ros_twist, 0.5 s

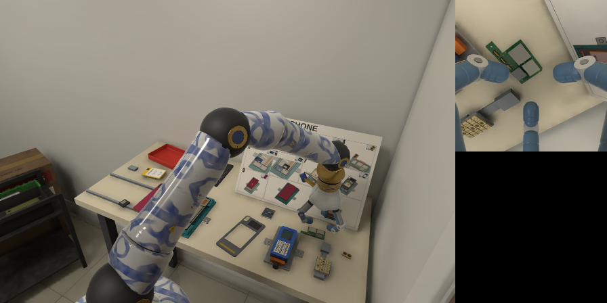R 508 -357 864, 11 -4 -99, 30 -95 8, 48, tips 0 -32 133, 28 16 133, -28 16 133. Base. Camera -183 -260 1479, 83 24 -51, 29 -96 2

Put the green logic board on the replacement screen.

twist: {linear: {x: -0.012, y: -0.012, z: -0.040}, angular: {x: -0.08, y: 0.27, z: 1.05}}
gripper: {position: 0.049}
thumb: {thumb_x: 0.000, thumb_y: 0.000, thumb_z: 0.000}
index: {index_x: 0.000, index_y: 0.000, index_z: 0.000}
middle: {middle_x: 0.000, middle_y: 0.000, middle_z: 0.000}
cmd_vel: {linear: {x: 0.000, y: 0.000}, angular: {z: 0.000}}
